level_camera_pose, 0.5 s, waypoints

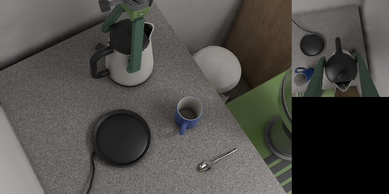R -29 1139 604, -18 98 -10, -51 0 86, 131. Camera 1299, 4 93 37, 100 -4 0
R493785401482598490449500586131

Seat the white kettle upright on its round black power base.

R493783401482598489449500586114
